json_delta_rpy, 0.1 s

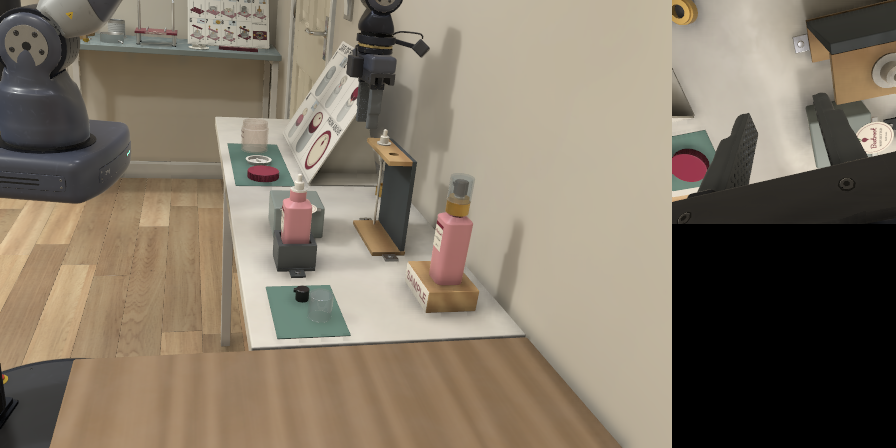R 631 60 197, 0 -1 -100, 28 -96 1, 46. Base. Camera 533 -1089 464, 5 92 -39, 100 -1 9

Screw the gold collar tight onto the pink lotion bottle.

{"arm": {"position": {"x": 9.6, "y": 19.5, "z": -15.7}}}
